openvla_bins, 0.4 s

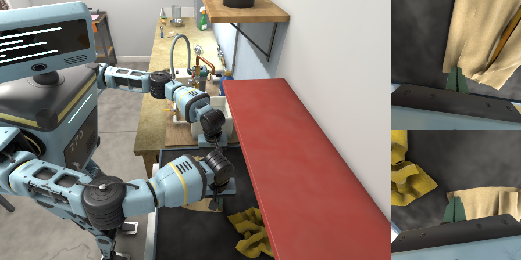R 81 261 794, 7 74 67, -100 5 5, 2. L 75 119 953, 6 74 67, -100 3 5, 1. Base. Camera 746, 0 -74 -67

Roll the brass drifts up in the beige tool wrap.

112 112 117 131 149 116 0 121 114 117 131 147 117 0 128 128 128
